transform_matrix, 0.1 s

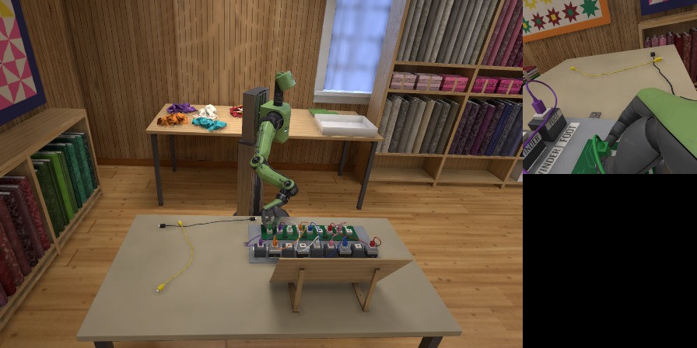R 370 -804 885, 32 -64 -70, -88 -47 2, 6, tips 16 32 125, 16 62 125, 7 44 69, -10 41 64. Base. Camera 788 -1918 1801, -35 81 -47, 90 42 6
matrix: 0.345 -0.881 0.323 0.370 -0.609 -0.472 -0.637 -0.804 0.714 0.023 -0.700 0.885; gripper: 0.006; thumb: 0.016 0.032 0.125; index: 0.016 0.062 0.125; middle: 0.007 0.044 0.069; ring: -0.010 0.041 0.064
base: 0.000 0.000 0.000

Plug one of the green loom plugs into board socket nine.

matrix: 0.346 -0.881 0.323 0.369 -0.609 -0.473 -0.637 -0.804 0.714 0.023 -0.700 0.884; gripper: 0.014; thumb: 0.015 0.027 0.125; index: 0.015 0.065 0.125; middle: 0.007 0.044 0.071; ring: -0.010 0.040 0.066
